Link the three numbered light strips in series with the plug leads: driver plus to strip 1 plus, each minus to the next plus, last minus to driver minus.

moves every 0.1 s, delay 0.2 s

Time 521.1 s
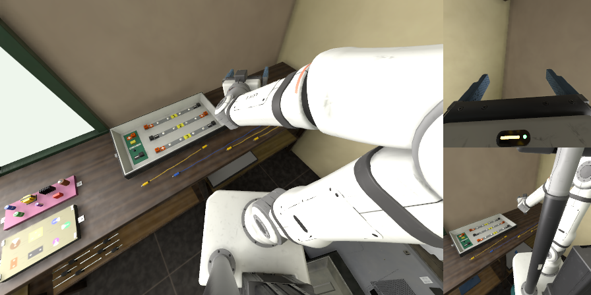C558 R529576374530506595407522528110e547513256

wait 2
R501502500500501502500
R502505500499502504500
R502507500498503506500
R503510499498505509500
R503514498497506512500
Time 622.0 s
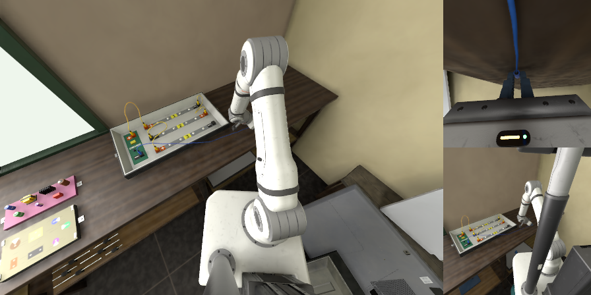C558 R562672397569565532457500590011e529550338

hold
R497490500500501503500
R493480500501502506500
R489474499501503511500
R486474500501504516500
R483475500501505519500
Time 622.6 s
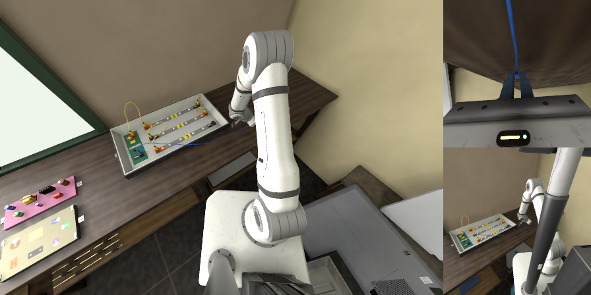C558 R560666397566569532459497591011e530546335

R480477500501506519500
R476479500500506518500
R474482501500506518500
R472486501500506519500
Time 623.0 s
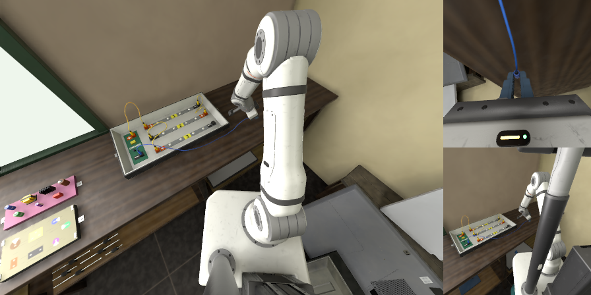C558 R552656397547584528469486594011e534535324

R471489500499506519500
R470492500499506518500
R469494500499507518500
R469496499499507519500
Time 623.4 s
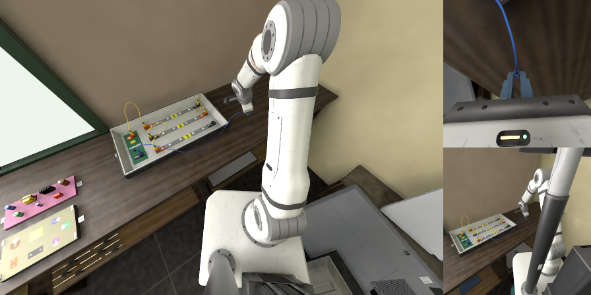C558 R540650397524594524482480596011e535530317

R469498500499507519500
R468500500498506518500
R468501499498506518500
R468502499498507519500
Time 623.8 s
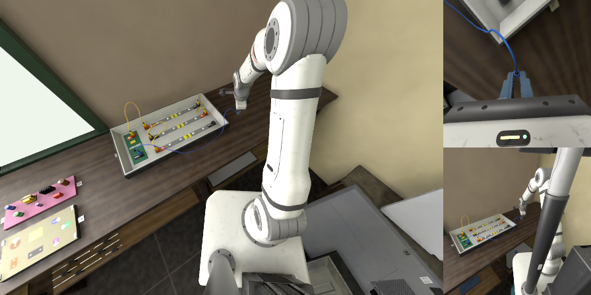C558 R526648397500598522498478598011e536529316

R469502499498507519500
R469503499498506518500
R468505499497506518500
R469507499497507519500
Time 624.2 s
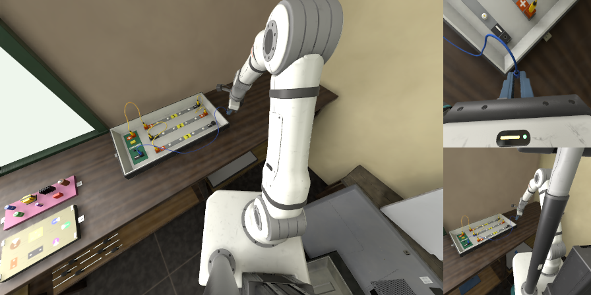C558 R512649397476595520513483598011e536530317

R470510499498507519500
R472513499498506518500
R475517499497506517500
R483518500498505514500
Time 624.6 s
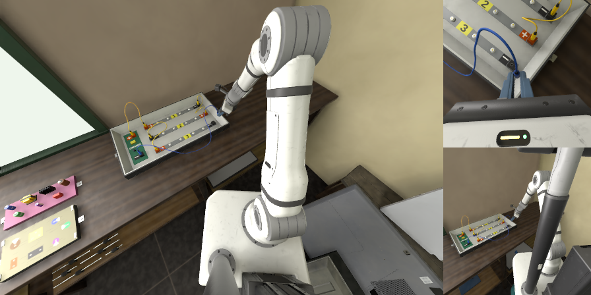C558 R500652397455587520525491596011e535533322

R492516500499504510500
R497509500
hold
hold
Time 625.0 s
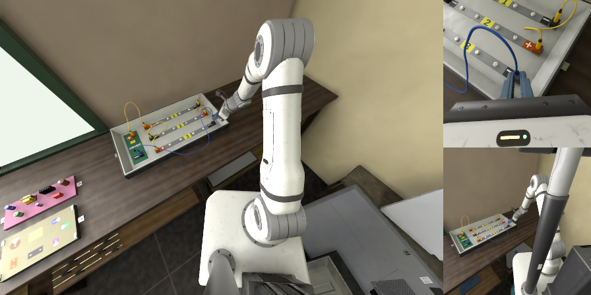C558 R492659397440577521533499595011e535540329

hold
R500504500
R500508499
R500509499
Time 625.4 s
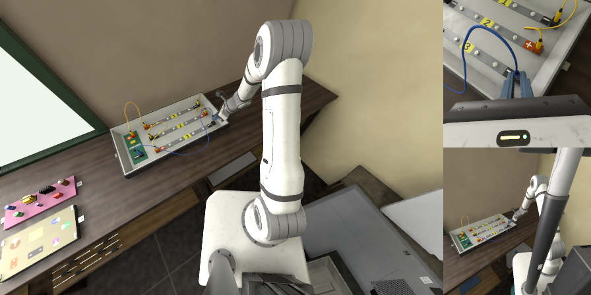C558 R492660397439576521533500594011e535540330

R500509500
R500510500
R500512500
R500513500500500500500
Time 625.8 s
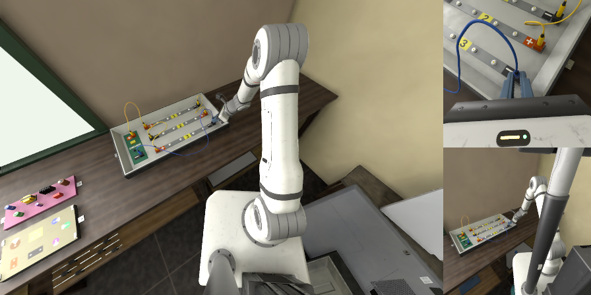C558 R492664397439576521533500594011e535542332

R500514500
hold
hold
hold
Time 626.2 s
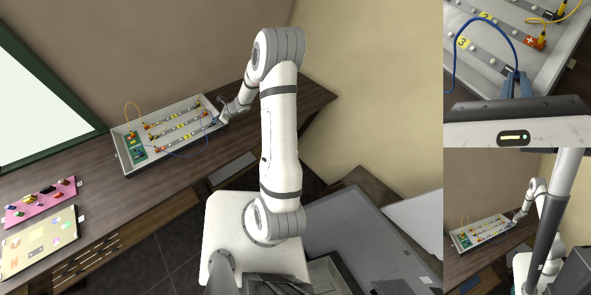C558 R492666397437575522533499595011e535544335

R500505500
R500500500
R500498500
hold
hold
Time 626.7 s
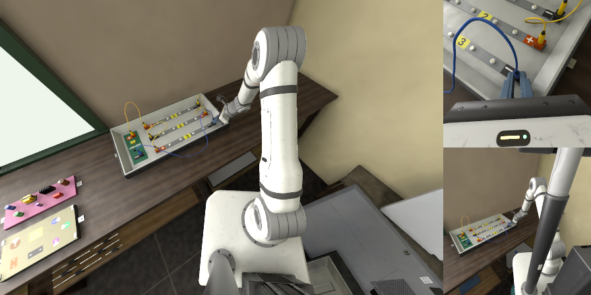C558 R492666397438576522533500594011e535544333

R500498500500500500512
hold
R500499500
hold
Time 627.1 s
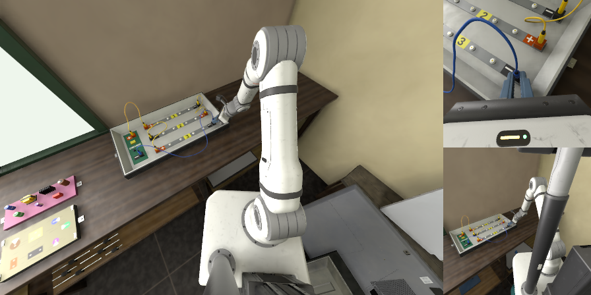C558 R492666396439576521533500594011e534543333

hold
hold
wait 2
R505493497
R510485494
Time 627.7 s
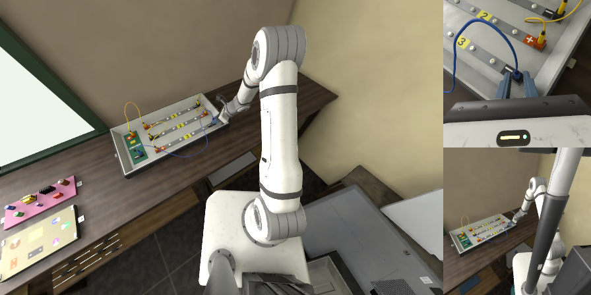C558 R492666397439576521533500594023e534543333

R515476487
R518471481
R519467476
R518466471
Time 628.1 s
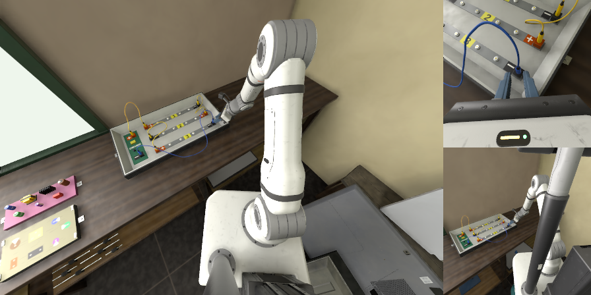C558 R496660393439576521533500594023e537539328

R515467469
R513469469
R510473471
R508478475
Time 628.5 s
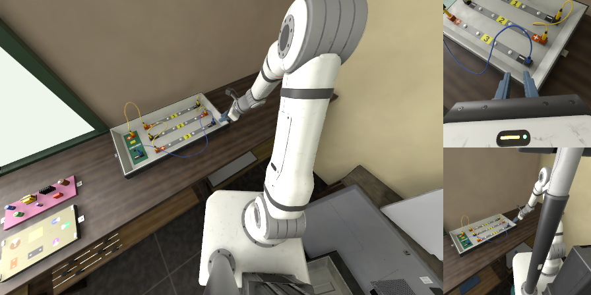C558 R503647383439576522533500594023e542527312

R506485482
R504490489
R502495494
R500498498
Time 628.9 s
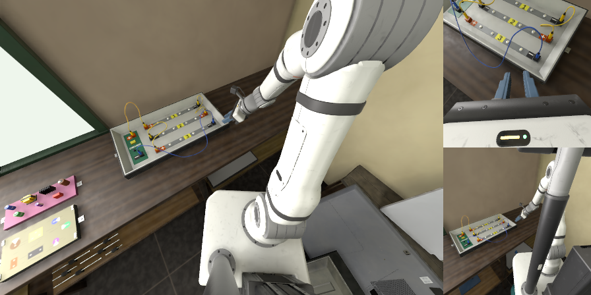C558 R508635371439576522533499594023e544520298

hold
hold
hold
hold
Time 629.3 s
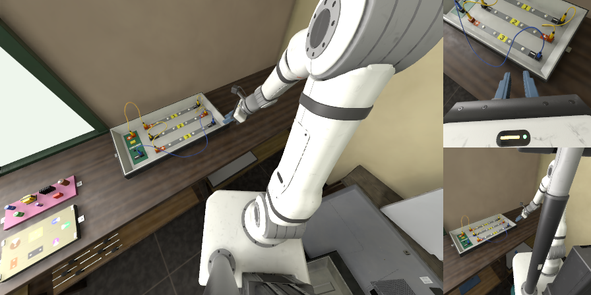C558 R508634369439576521533500594023e544519296

hold
hold
hold
hold
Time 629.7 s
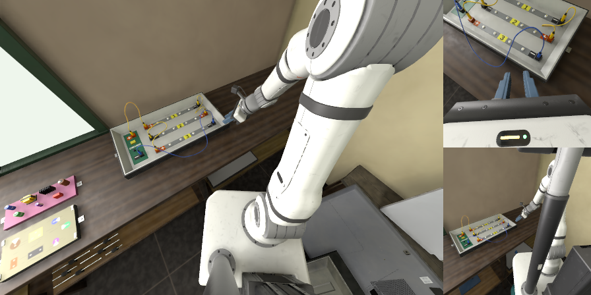C558 R508634369439576521533500594023e544519296

hold
hold
hold
hold
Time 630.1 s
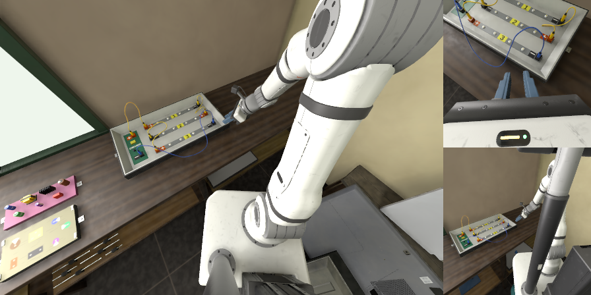C558 R508634369439576521533500594023e544519296

done
